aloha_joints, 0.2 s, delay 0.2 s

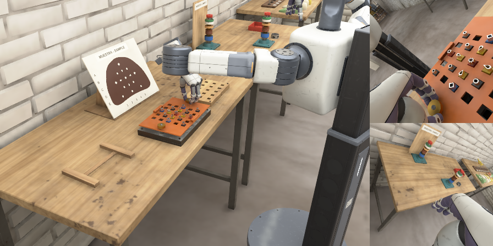R joints 120 74 -75 128 -94 113 -106, 398 -341 328, 0 0 -100, 88 -48 0, 96, tips 15 -12 123, 21 106 124, 4 106 125, -13 107 122, -28 104 102. L joints 93 45 -103 88 119 -105 -134, 464 263 60, 0 0 -100, 100 5 0, 21, tips 16 -27 124, 23 -64 126, 7 -63 125, -10 -43 56, -22 -42 51. Torso joints 655. Base. Camera -548 1207 726, 64 -59 -49, -67 -74 0
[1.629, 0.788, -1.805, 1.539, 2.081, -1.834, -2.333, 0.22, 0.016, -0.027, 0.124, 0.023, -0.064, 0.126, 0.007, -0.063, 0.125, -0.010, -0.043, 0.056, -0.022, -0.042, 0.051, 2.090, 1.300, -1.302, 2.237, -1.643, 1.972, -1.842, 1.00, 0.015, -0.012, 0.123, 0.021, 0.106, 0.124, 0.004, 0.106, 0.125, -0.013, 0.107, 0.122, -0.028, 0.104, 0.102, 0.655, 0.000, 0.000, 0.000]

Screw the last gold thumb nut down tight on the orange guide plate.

[1.629, 0.779, -1.804, 1.549, 2.055, -1.858, -2.382, 0.06, 0.014, -0.059, 0.111, 0.021, -0.045, 0.119, 0.005, -0.049, 0.119, -0.011, -0.042, 0.056, -0.022, -0.042, 0.051, 2.090, 1.299, -1.302, 2.239, -1.642, 1.973, -1.840, 1.00, 0.015, -0.012, 0.123, 0.021, 0.106, 0.124, 0.004, 0.106, 0.125, -0.013, 0.107, 0.122, -0.028, 0.104, 0.102, 0.655, 0.000, 0.000, 0.000]
